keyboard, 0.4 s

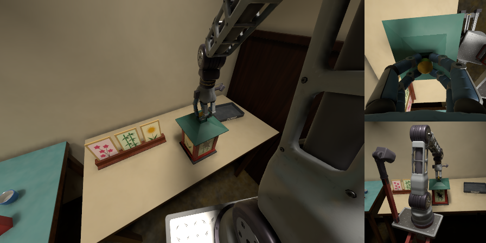R 96 371 442, 0 100 0, 44 0 -90, 14, tips 19 -14 146, 18 16 146, -18 15 146, -18 -15 147. Base. Head -9 43. Camera 1402, 0 69 73, 100 0 0

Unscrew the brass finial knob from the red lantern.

> e1 x14 thumb 0 6 0 index 0 -4 0 middle 0 1 -1 ring 0 -2 0
